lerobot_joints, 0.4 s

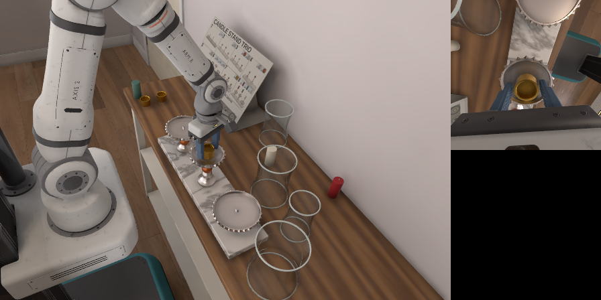R joints -7 14 133 0 33 -105, 426 42 168, 0 0 -100, -93 -37 0, 50. Torso joints 480. Base. Camera 117 -595 865, 36 62 -70, 89 -45 6
{"j1.pos": -6.6, "j2.pos": 13.9, "j3.pos": 132.8, "j4.pos": 0.1, "j5.pos": 33.1, "j6.pos": -105.0, "grip.pos": 46, "t1.pos": 480.4, "forward.pos": 0.0, "left.pos": 0.0, "turn_left.pos": 0.0}

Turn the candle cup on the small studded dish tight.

{"j1.pos": -6.6, "j2.pos": 13.9, "j3.pos": 132.7, "j4.pos": 0.1, "j5.pos": 33.1, "j6.pos": -104.9, "grip.pos": 33, "t1.pos": 480.4, "forward.pos": 0.0, "left.pos": 0.0, "turn_left.pos": 0.0}
